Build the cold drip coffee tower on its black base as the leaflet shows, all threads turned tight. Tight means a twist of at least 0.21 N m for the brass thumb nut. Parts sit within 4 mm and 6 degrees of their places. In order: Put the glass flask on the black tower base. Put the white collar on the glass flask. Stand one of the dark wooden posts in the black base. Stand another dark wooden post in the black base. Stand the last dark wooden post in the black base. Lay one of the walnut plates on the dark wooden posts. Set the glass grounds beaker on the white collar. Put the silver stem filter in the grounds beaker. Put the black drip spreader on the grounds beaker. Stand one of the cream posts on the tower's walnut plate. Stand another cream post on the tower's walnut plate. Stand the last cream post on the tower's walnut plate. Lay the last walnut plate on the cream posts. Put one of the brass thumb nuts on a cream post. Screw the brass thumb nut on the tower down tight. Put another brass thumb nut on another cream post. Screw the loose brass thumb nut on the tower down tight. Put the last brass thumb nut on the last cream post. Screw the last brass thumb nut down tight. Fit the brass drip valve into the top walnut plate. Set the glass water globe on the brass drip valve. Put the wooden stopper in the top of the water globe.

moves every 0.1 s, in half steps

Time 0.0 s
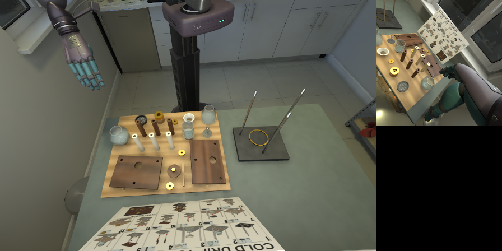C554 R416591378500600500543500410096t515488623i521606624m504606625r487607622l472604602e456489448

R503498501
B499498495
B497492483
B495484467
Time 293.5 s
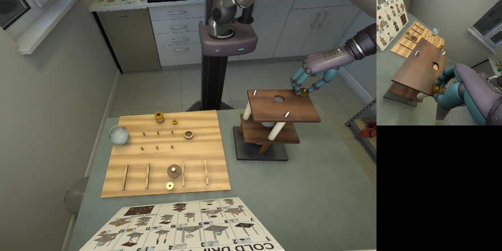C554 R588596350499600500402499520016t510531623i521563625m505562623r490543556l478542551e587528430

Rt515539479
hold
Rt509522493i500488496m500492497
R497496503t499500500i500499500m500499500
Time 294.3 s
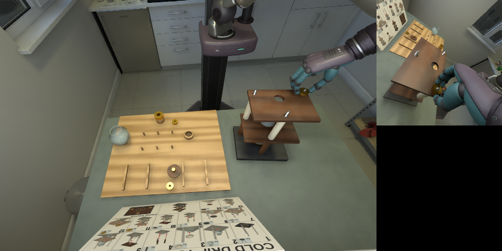C554 R588595350500600500402500521028t510525623i521569625m505567624r490543556l478542551e587528430

Rt504493501i502506500m501507501r500499505l500499503
Rt503499501i502500500r500499503l501498503
Rr500501504l501498503
hold
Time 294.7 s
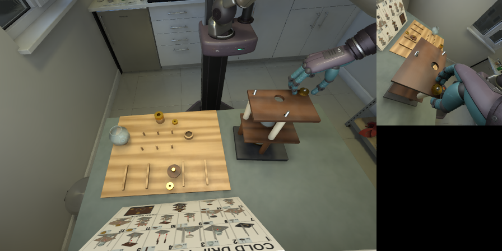C554 R588595350500600500402500522041t514518624i523575625m506574625r490541561l479539555e587529430

Rr500501503l500500502
Rr500500502l500500502
R497498503
R497496503l500500501
R497484503r500499501
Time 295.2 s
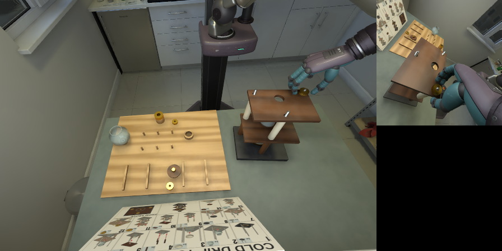C554 R588595350500600500402500522040t515519624i524574625m506574625r490541565l479538559e587528430

R497464503
R494446503
R493442504500498500500
R483450506500492500500
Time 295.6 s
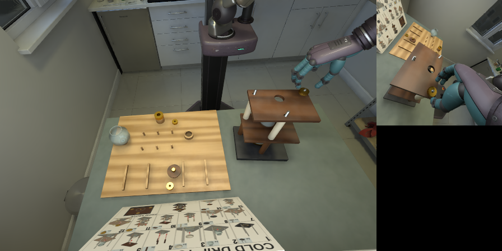C554 R587588351500600500402500521040t515519624i524574625m506574625r490540566l478538559e586527431

R469466508500480500500
R450480512500468500500
R435490516500460500500
R425494518500454500500
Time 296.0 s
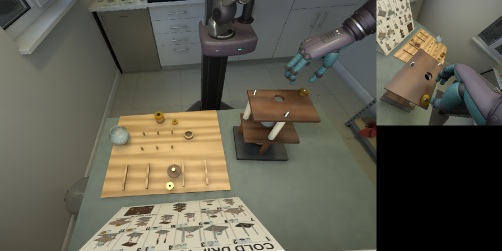C554 R581585352500600500400500508040t515519624i524574625m506574625r490540566l479538559e583520436

R422496518500450500500
R421498519500448500500
R421498519500448500500
R421498519500450500500
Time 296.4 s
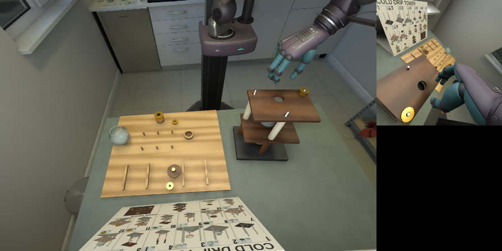C554 R568584354500600500403500477040t515519624i524574625m506574625r490540566l479538559e574511446

R421498519499450501500
R421498519499450501500
R421500519499448501500
R421498519500448500500
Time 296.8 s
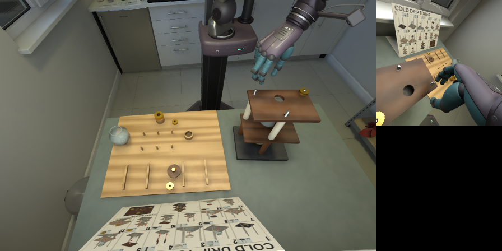C554 R556585357500600500413500451040t515519624i524574625m506574625r490540566l479538559e564504455

R421498519500448500500
R421498519500450500500
R421498519499450499500
R421498519499450499500
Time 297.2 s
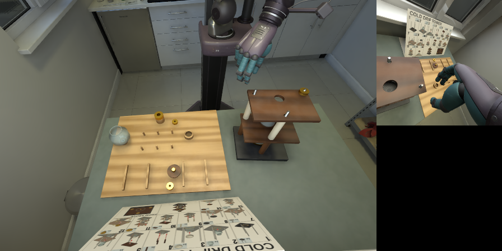C554 R543585360500600500430500429040t515519624i524574625m506574625r490540566l479538559e554500462

R418498519499450499500
R419498518499450501500
R419498518499450501500
R421498519499448501500
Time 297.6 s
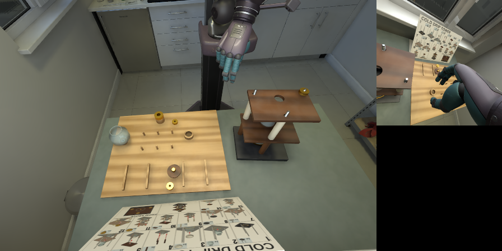C554 R531585362500600500452500412040t515519624i524574625m506574625r490540566l479538559e546498469

R421500519500448500500
R421500519500448500500
R419502518499448501500
R419504518499448501500
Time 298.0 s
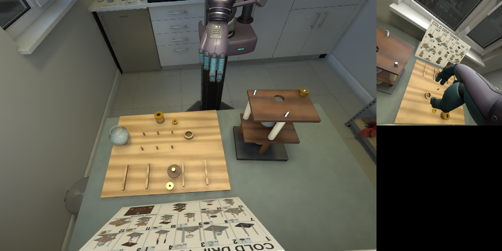C554 R519585365500600501478501402040t515519624i524574625m506574625r490540566l479538559e543497470

R419508518499448501500
R421512516499448501500
R421518516497448500500
R422522515497448500500
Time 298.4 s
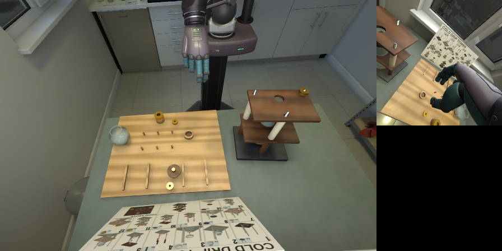C554 R506587368500600501506501400040t515519624i524574625m506574625r490540566l479538559e540498466

R421528516497448500500
R422536518499448499500
R422546518499446499500
R422560518500446500500
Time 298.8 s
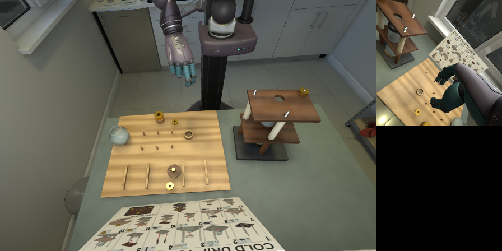C554 R494593370500600500534500406040t515519624i524574625m506574625r490540566l479538559e534501455

R422576518499448501500
R425596518499452501500
R432614516500456500500
R443630514500462500500
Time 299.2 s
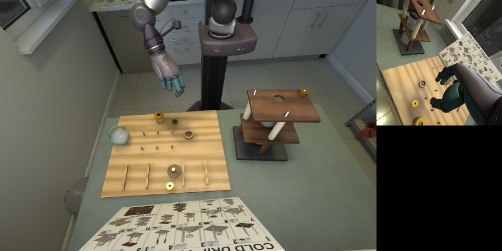C554 R482608372500600500557500418040t515519624i524574625m506574625r490540566l479538559e522508441

R457640511500470500500
R472644508500480500500e430570432
R484646507e438572437
R491640506e445570444
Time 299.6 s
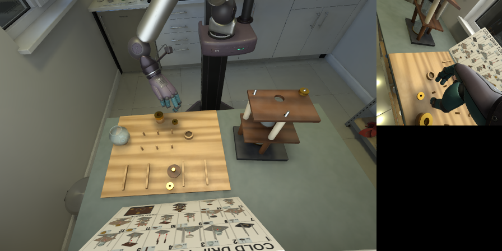C554 R477631373500600501566500425040t515519624i524574625m506574625r490540566l479538559e509519430

R499630504499498501500e451566453
R500606503
R501578504
R503550503
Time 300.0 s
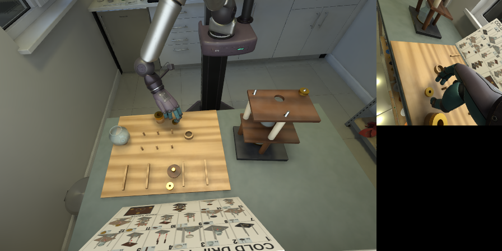C554 R477648373500600500567500425040t515519624i524574625m506574625r490540566l479538559e502528424

hold
hold
hold
hold
R500518503
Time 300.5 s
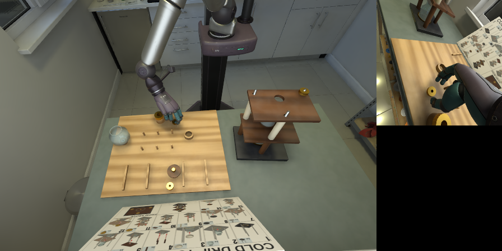C554 R477650373500600500567500425040t515519624i524574625m506574625r490540566l479538559e501530423

R500536500
R500548500
R500542500
R501528501
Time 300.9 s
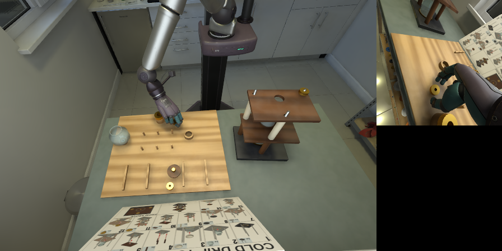C554 R477657373500600500566500425040t515519624i524574625m506574625r490540566l479538559e498534421

hold
hold
hold
hold
Rt500505500i500496500m501496500
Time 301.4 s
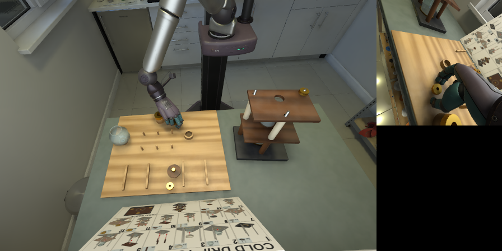C554 R477658373500600500566500425040t515519624i524574625m506574625r490540566l479538559e498535421

hold
Rt500505500i500496500m500496500
Rt500504500i500496500m500496500
Rt500504500i500496500m500496500
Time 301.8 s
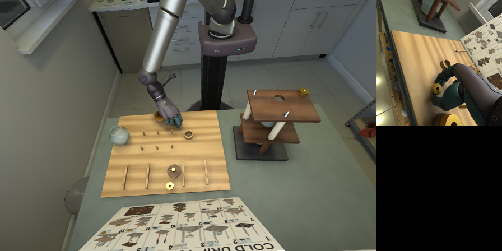C554 R477658373500600500566500425029t515524624i524568625m506568625r490540566l479538559e498535421

Rt500504500i500496500m500496500
Rt500505500i500496500m500496500
Rt500505500i500496500m500496500
Rt500501500i500498500m500496500
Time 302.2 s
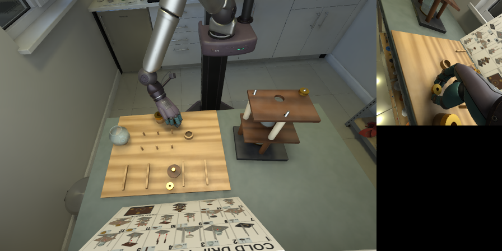C554 R477658373500600500566500425022t515527625i524565625m506564625r490540566l479538559e498535421

Rt501505499m500499500
Rt501512497i499496499m500497498r500500498l500501498
Rt502518495i499493498m499494497r500500497l501501497
R501490501t502518495i499492498m499493497
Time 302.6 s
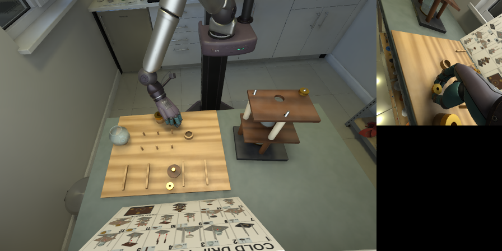C554 R477658373500600500566500425020t515529624i524565625m506564625r490540563l479539557e498535421

R501474501i499491497m500491497r500500497l501501498
R501454501t501516495m500491497r500500497l500500498
R501436501l500500498e528464514
R501432501t501517495r500500497l500500498
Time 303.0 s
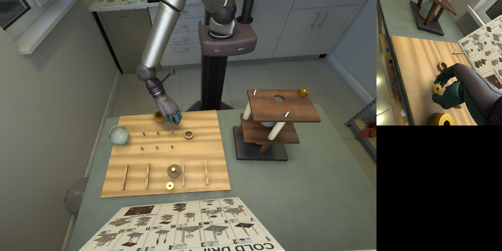C554 R477652373500600500566500425019t515529624i524564625m506564625r491540560l479540554e500532422

R501440501
R501458501r499501497l500501498
hold
hold
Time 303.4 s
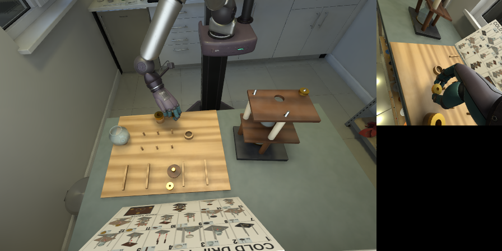C554 R477645373500600500566500425019t515529624i524564625m506564625r490541557l478541552e503527424

Rr500501499l500501499
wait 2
R500474503r500501499
R501444501
R504406501
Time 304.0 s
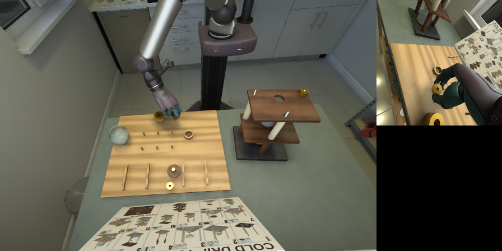C554 R477644373500600500566500425019t515529624i524564625m506564625r490542556l478542551e504526425

R510378499500498500500
R520362495500494500500
R533358488500492500500e560444541
R550362479501486499500
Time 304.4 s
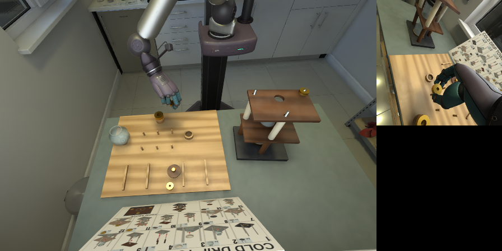C554 R479623372500600500568500427019t515529624i524564625m506564625r490543556l478542551e512516432

R568372469501482499500
R587386460500476500500
R601404454500472500500
R614422447500468500500
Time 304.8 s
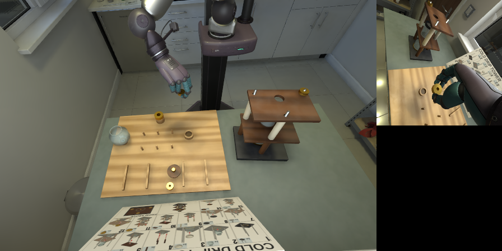C554 R491604366500600500576500435019t515529624i524564625m506564625r490543556l478542551e521510437

R621438443500466500500
R628450439499464499500
R631458439499464499500
R633462439499464499500e534510472
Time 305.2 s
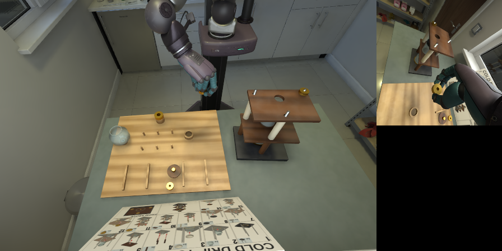C554 R511595356500600500587500451019t515529624i524564625m506564625r490543556l478542551e527509436

R633462439500464500500e536514465
R632462437500464500500e536520459
R631464439499464499500
R631464439499464499500
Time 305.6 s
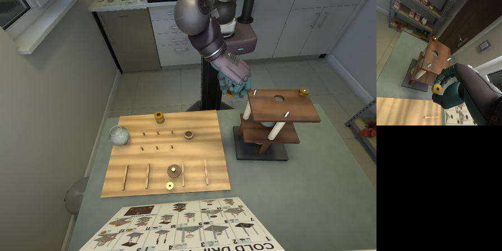C554 R529590347500600500594500467019t515529624i524564625m506564625r490543556l478542551e532512431

R631464439499464499500
R631464439499464499500
R628466439500464500500
R618470446500468500500
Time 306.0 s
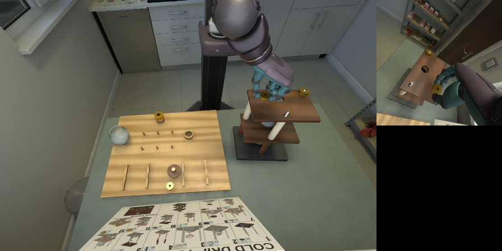C554 R552584336500600500599500489019t515529624i524564625m506564625r490543556l478542551e537518422

R601480454500472500500
R572504468499480499500
R547530479499486499500
R524542490
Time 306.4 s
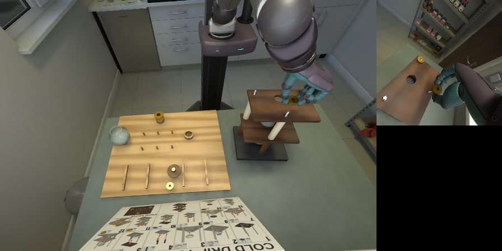C554 R566583329500600500600500502019t514529624i524564625m506564625r490543556l478542551e541526413

R510542496
R501528501
hold
hold
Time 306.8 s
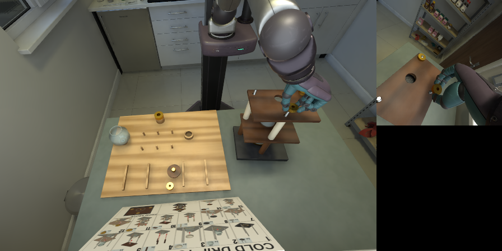C554 R568589329500600500600500503019t514529624i524564625m506564625r490543556l478542551e541528412

hold
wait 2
R497500503
R496502501497500500500t503517495i498491498
R496504501
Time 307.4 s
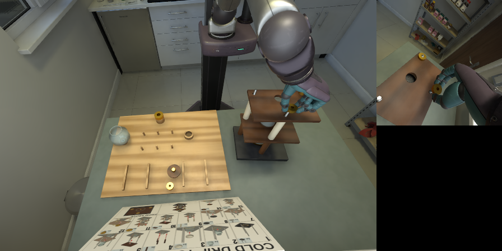C554 R567589328500600499600500503019t515529624i524564625m506564625r490543556l478542551e541528412

R497504503
R499506504
R499506504
R499508501
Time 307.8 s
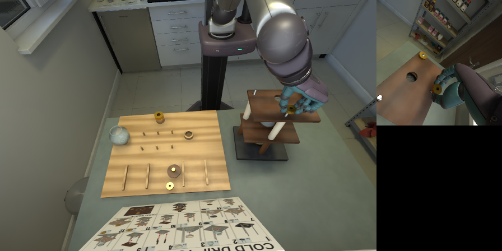C554 R567591329500600498600500503019t516529624i524564626m506563625r490543556l478542551e541527412

R499508501
hold
hold
hold
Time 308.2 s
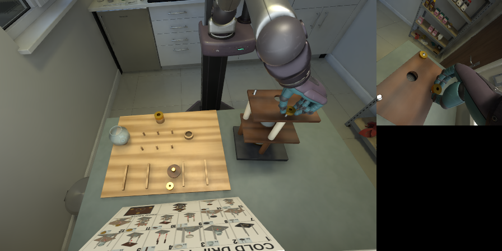C554 R567592328500600498600500503019t516529624i524564626m506563625r490543556l478542551e541528412

Rt500517495i498491497
hold
hold
R499504501e507504496
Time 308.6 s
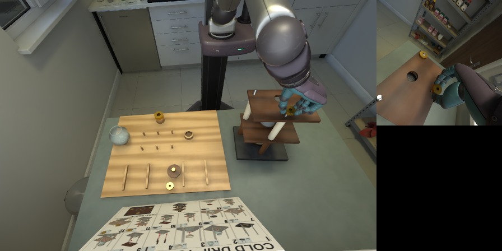C554 R567592329500600498600500503020t515529624i523564625m506563625r490543556l478542551e541528412

R499510501
R499514501
R499514501
hold
